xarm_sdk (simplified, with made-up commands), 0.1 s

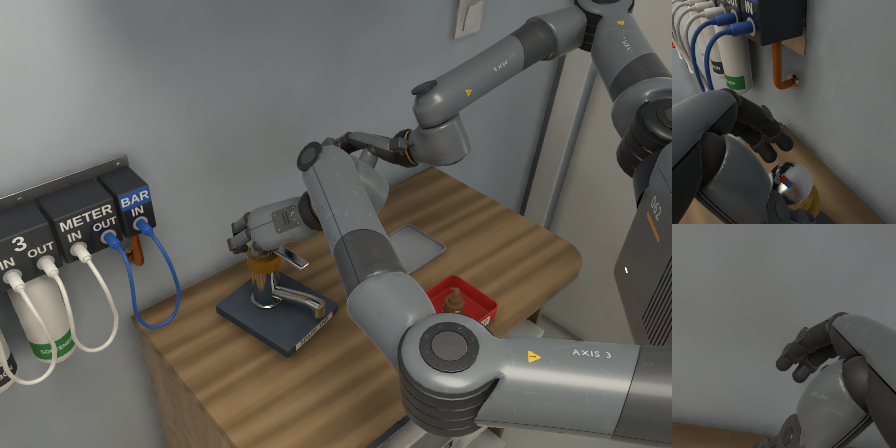R 572 -319 188, 58 21 -79, 61 -75 25, 67, tips 17 5 123, 27 88 125, 6 88 125, -16 88 121. L 664 -154 172, 31 -49 -81, -85 -53 0, 56, tips 17 -11 123, 27 -83 125, 6 -83 125, -13 -40 67. Base. Camera 435 595 796, 11 -78 -61, -99 -16 2
right.set_servo_cartesian([571.5, -319.1, 187.8, 162.5, -34.1, 49.1])
right.set_gripper_position(590)
right.move_thumb(16.6, 4.9, 123.4)
right.move_index(27.3, 87.7, 124.9)
right.move_middle(5.6, 88.2, 124.8)
right.move_ring(-16.3, 88.0, 120.8)
left.set_servo_cartesian([664.3, -153.6, 171.9, -179.9, -35.6, -58.3])
left.set_gripper_position(493)
left.move_thumb(16.5, -10.5, 123.2)
left.move_index(26.8, -82.5, 125.2)
left.move_middle(5.6, -82.9, 124.6)
left.move_ring(-13.1, -40.1, 66.8)
base.move(0.0, 0.0, 0.0)

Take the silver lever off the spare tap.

right.set_servo_cartesian([571.4, -318.7, 187.9, 162.4, -34.1, 49.1])
right.set_gripper_position(586)
right.move_thumb(16.6, 4.3, 123.3)
right.move_index(27.7, 87.5, 124.9)
right.move_middle(5.6, 88.3, 124.8)
right.move_ring(-15.9, 88.2, 120.8)
left.set_servo_cartesian([664.8, -154.1, 162.4, -179.9, -35.6, -58.3])
left.set_gripper_position(494)
left.move_thumb(16.4, -10.7, 123.2)
left.move_index(27.0, -82.6, 125.1)
left.move_middle(5.6, -82.4, 124.4)
left.move_ring(-13.3, -40.0, 66.6)
